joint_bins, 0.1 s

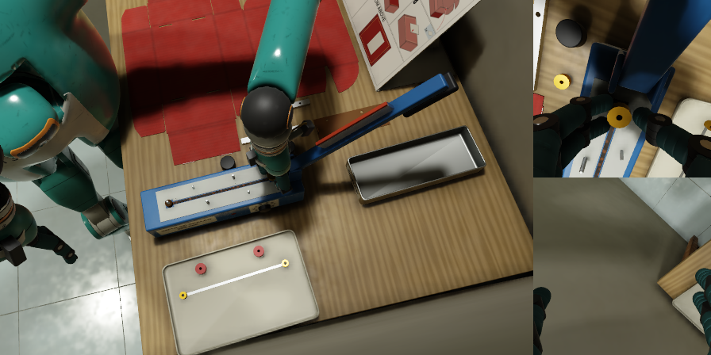R joints 121 41 -83 110 101 -107 -18, 391 -91 286, 21 -43 -88, -27 84 -48, 126, tips 0 -75 146, 12 74 147, -12 74 147. L joints 59 79 -52 116 -96 85 42, 407 316 97, 2 0 -100, 99 -13 2, 18, tips 0 18 145, 12 -16 147, -12 -18 147. Torso joints 474. Base. Camera 643 172 829, -30 17 -94, 58 81 -5

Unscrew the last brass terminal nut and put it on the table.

128 128 128 128 128 128 128 255 128 128 128 128 128 128 128 128 128 129 128 127 128 129 129 89 39 128 128 128 128 128 128 128 128 128 128 128 128 128
